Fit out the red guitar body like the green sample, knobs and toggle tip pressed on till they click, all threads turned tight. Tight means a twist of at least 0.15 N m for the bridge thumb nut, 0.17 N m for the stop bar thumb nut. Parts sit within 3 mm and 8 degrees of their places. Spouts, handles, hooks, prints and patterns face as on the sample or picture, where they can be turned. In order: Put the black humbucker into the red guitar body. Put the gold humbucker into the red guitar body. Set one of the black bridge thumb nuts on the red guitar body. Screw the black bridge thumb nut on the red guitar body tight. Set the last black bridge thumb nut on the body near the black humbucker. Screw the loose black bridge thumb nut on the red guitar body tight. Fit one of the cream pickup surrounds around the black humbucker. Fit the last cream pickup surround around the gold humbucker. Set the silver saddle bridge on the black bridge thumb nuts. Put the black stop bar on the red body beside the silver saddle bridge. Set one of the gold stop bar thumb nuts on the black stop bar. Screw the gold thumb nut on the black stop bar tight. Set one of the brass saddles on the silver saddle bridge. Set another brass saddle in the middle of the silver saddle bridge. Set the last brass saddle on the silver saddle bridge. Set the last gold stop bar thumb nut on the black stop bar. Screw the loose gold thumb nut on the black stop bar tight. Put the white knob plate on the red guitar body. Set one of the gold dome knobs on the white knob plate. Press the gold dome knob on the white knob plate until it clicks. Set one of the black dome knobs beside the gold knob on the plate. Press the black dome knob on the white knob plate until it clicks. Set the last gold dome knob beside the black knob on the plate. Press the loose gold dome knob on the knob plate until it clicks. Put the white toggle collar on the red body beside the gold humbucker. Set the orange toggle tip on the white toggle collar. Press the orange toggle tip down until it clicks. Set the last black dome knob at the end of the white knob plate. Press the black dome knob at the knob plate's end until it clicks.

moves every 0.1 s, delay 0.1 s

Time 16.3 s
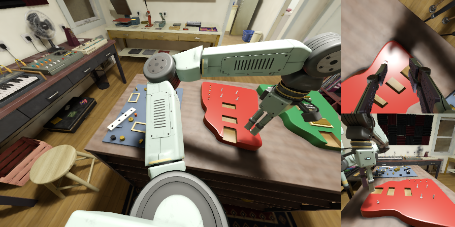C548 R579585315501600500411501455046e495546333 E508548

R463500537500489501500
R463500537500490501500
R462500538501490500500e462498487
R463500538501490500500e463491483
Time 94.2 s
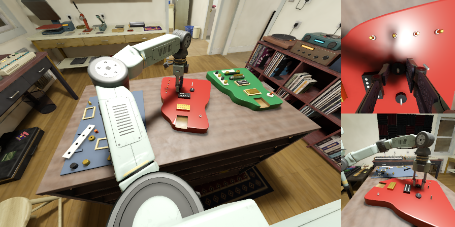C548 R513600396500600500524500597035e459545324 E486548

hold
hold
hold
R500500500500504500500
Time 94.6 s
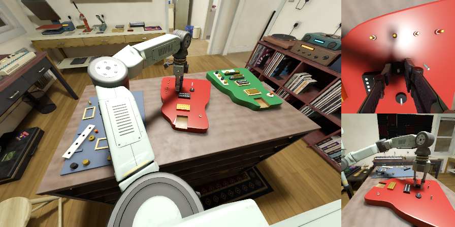C548 R513600396500600500524500597027e459544324 E486548

R500500500500523500500
R500500500500545500500
R500500500500556500500
R501500500500558500500
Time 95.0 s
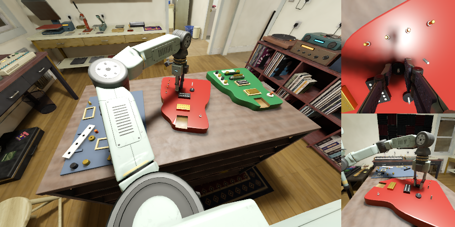C548 R513600396500600500553500585027e458546324 E486548

R501500500500557500500
R501500500500558500500
R500500500500559500500
R500500500500557500500
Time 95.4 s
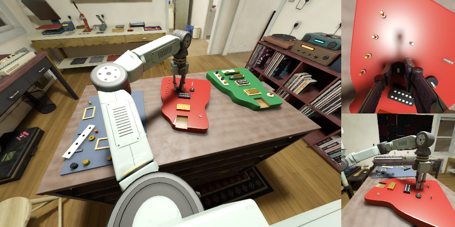C548 R513600396500600500598500517026e458550325 E486548

R500500500500559500500
R500499499500559500500
R500499499500558500500
R500499499500557500500
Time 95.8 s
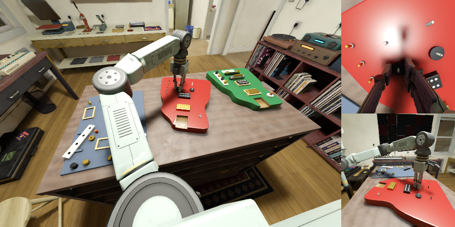C548 R513600396500600500579500439026e457553326 E486548

R500499499500559500500
R500499499500559500500
R500499499500558500500
R500499500500558500500
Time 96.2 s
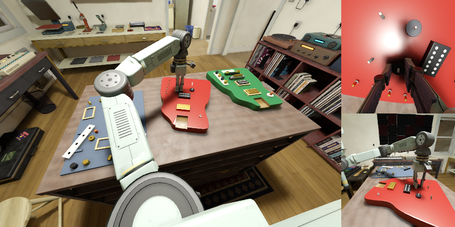C548 R513600396500600500508500400026e457555327 E486548

R500499500500558500500
R499499500500559500500
R499499500500558500500
R499499500500559500500
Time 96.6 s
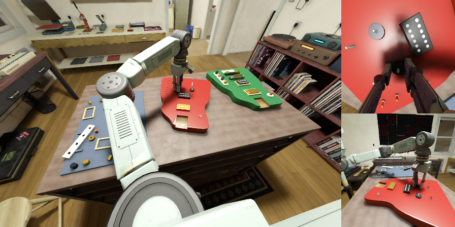C548 R513600396500600500432500427026e457558327 E486548

R499499500501558500500e500494499
R499499500501557500500
R499499500500559500500
R499499500500554500500
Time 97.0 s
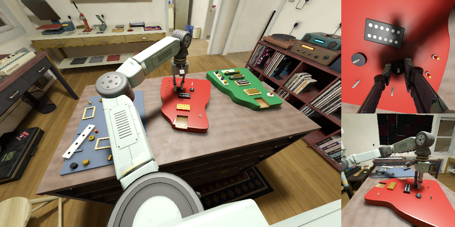C548 R513600396500600500400500502026e457557327 E486548

R500499501500536500500
hold
hold
hold
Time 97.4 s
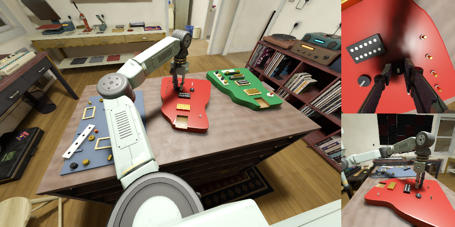C548 R513600396500600499414500552026e458558328 E486548

R499499501501500500510
R500499501501500500509
hold
R500500500
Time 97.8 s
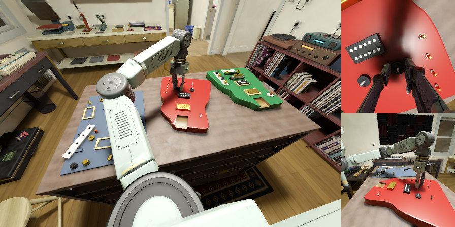C548 R513600396500600500415500552034e457558327 E486548

hold
hold
R501500500500487500500
R501500500500465500500
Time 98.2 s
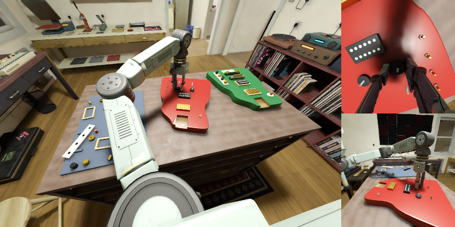C548 R513600396500600500414500551036e457558327 E486548

R500500500500449500500
R499500500500444500500
R500500500500443500500
R500500500500443500500
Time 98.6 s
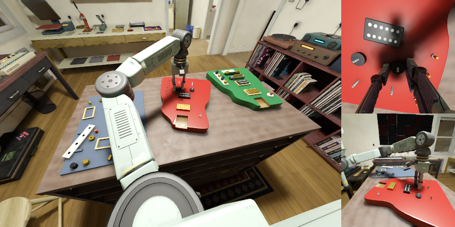C548 R513600396500600500402500482036e457556327 E486548

R500500500500443499500
R500500500500444499500
R500500500500443500500
R500500500500443500500
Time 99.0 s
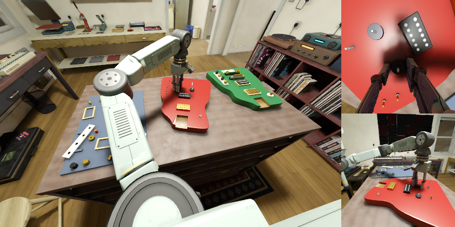C548 R513600396500600500446500416036e457554326 E486548

R500500500500443500500
R500499500500443500500
R500500500500443500500
R500500500500443500500
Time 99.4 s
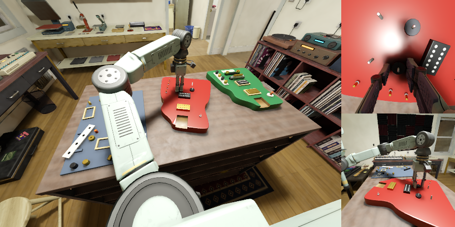C548 R513600396500600500525500403036e458551326 E486548

R500500500500442500500
R500500499500443500500
R500500500500442500500
R500500500500442500500
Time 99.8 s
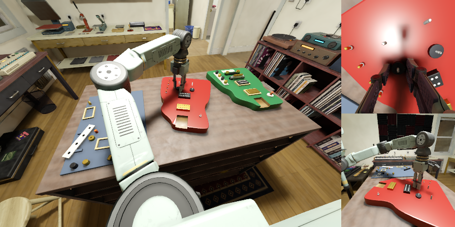C548 R513600396500600500588500453036e458548325 E486548

R500500500500443500500
R500500500500443500500e500497499
R500499500501444500500e499501500
R500500500500442500500
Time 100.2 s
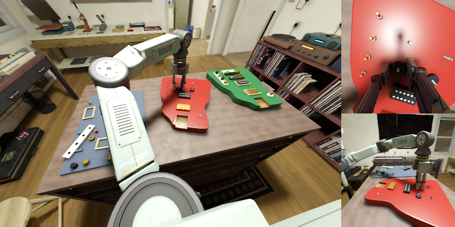C548 R513600396500600500594500533036e459545324 E486548

R500500500500443500500e501497499
R500500500500443500500e499501500
R500500500500456500500
R500500500500477500500
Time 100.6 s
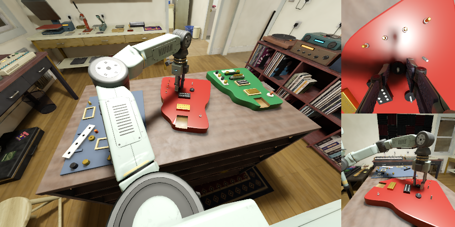C548 R513600396500600500542500591036e459545324 E486548

R500500500500493500500
hold
R500500500500500500464
R500500500
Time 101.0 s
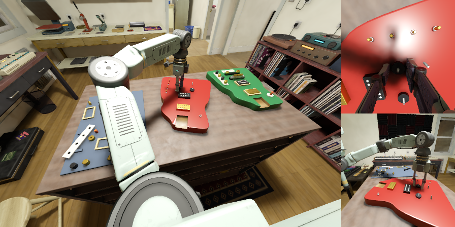C548 R513600396500600500531500595036e459544324 E486548

hold
hold
hold
hold
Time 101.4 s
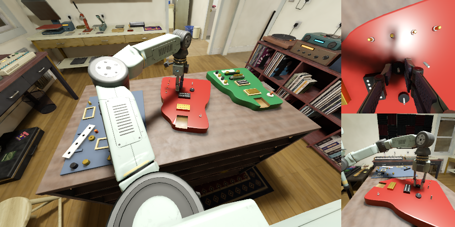C548 R513600396500600500531500595027e459544324 E486548

hold
hold
R500500501500513500500
R500500501500534500500
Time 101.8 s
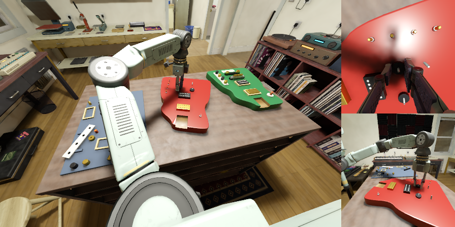C548 R513600396500600500532500595027e459544324 E486548

R500500501500550500500
R500500501500558500500
R500500501500559500500
R500500500500557500500
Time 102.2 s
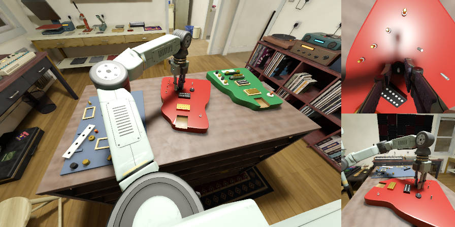C548 R513600396500600500586500552027e458547325 E486548

R501500500500558500500
R501500500500557500500
R501500500500558500500
R501500500500557500500
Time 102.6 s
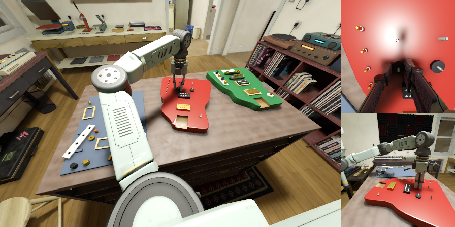C548 R513600396500600500596500472027e458551325 E486548

R501500500500557500500
R500500500500557500500
R500500499500558500500
R500500499500557500500
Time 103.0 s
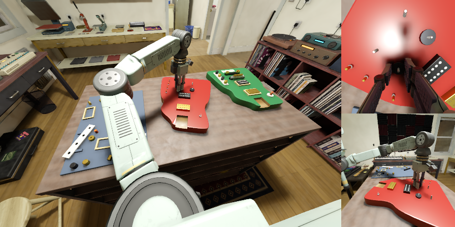C548 R513600396500600500544500410027e457554326 E486548

R500500499500557500500
R500500499500557500500
R500500499500557500500
R500500499500557500500
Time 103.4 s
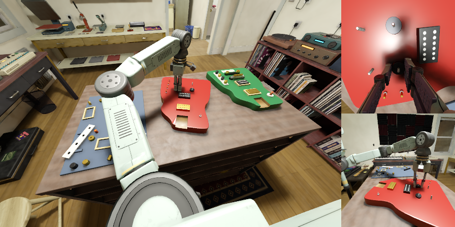C548 R513600396500600500464500407027e457556327 E486548

R500500499500556500500
R499500499500557500500
R499500499500557500500e499498499
R499499500500558500500
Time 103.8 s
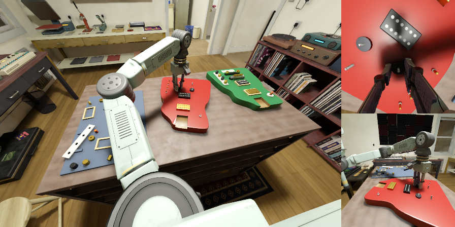C548 R513600396500600500408500462027e457558327 E486548

R499499500500557500500
R499499500500558500500
R499499500500544500500
R499499500500524500500
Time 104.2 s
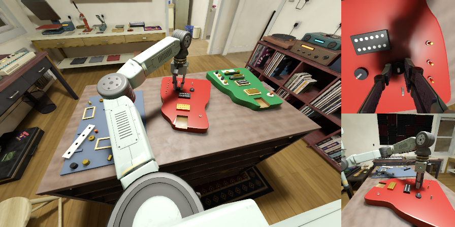C548 R513600396500600500409500540027e457558327 E486548

hold
hold
hold
R499499500500499500510
R499499500500499500509
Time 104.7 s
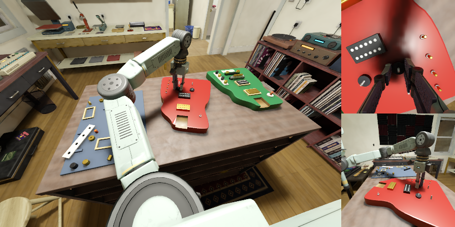C548 R513600396500600500414500551027e457559328 E486548

hold
hold
R500501500500488500500
R500501500500466500500
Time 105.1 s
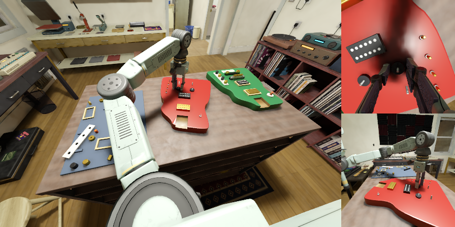C548 R513600396500600500414500551036e457559328 E486548

R500500500500449500500
R501499500500443500500
R500500500500443500500
R500500500500443500500
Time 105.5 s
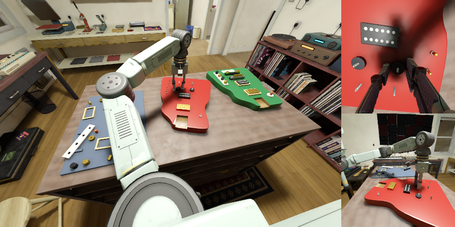C548 R513600396500600500400500492036e457557327 E486548

R500500500500442500500
R500500500500442500500
R500500500500443500500e500490497
R500500500500442500500
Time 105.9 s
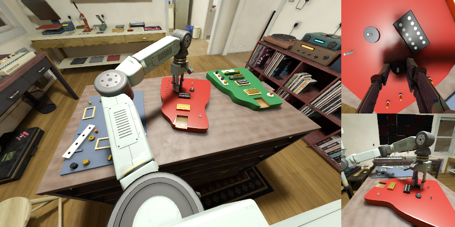C548 R513600396500600500438500422036e457555327 E486548

R500500500500442500500
R500500500500442500500
R500500500500443500500
R500499500500443500500
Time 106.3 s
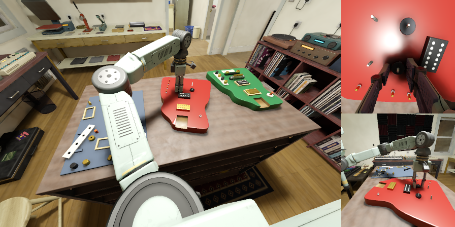C548 R513600396500600500516500401036e458551326 E486548

R500499500500443500500
R500500500500443500500
R500500500500443500500
R500500500500443500500
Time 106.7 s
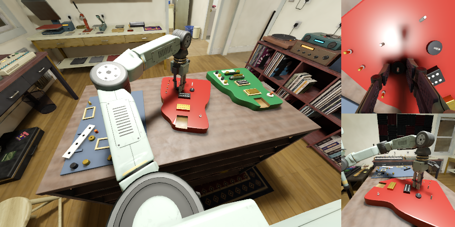C548 R513600396500600500583500445036e458548325 E486548

R500500500500442500500
R500500500500443500500e501497499
R500500500500444500500e500502501
R500501500500443500500
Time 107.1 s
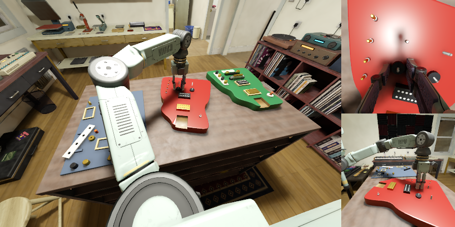C548 R513600396500600500597500523036e459545324 E486548

R500500500500443500500e500501501
R500500500500443500500
R500500500500454500500e500500500
R500500500500477500500
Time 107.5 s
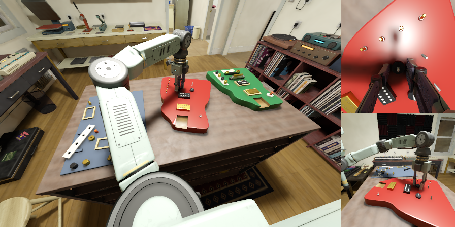C548 R513600396500600500549500587036e459545324 E486548

hold
hold
R500500500500500500464
hold
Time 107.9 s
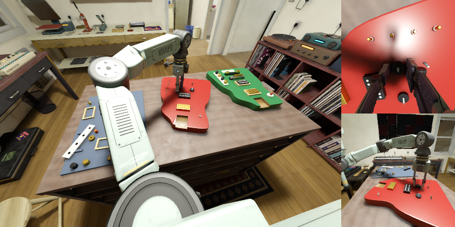C548 R513600396500600500530500595036e459545324 E486548

hold
hold
hold
hold
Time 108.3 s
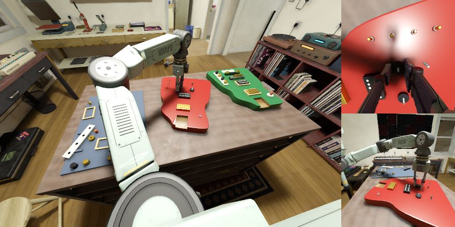C548 R513600396500600500530500595027e459545324 E486548

hold
hold
R500500501500512500500
R500500501500534500500
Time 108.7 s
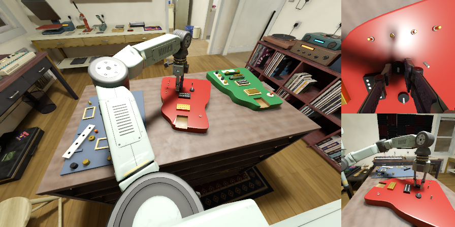C548 R513600396500600500530500595027e459545324 E486548

R500500501500551500500
R500500501500557500500
R500500501500559500500
R500500501500558500500
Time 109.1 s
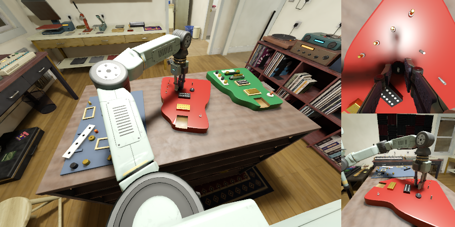C548 R513600396500600500579500561027e458548325 E486548

R500500501501558500500
R500500500501558500500
R500500500500559500500
R500500500500558500500
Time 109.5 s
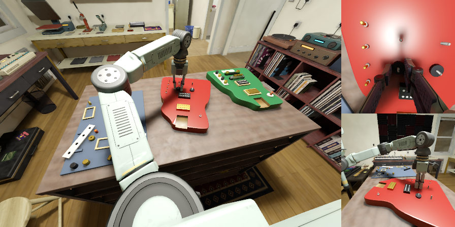C548 R513600396500600500598500482026e458551325 E486548

R501500500500557500500
R501500500500557500500
R501500500500558500500
R500500500500557500500
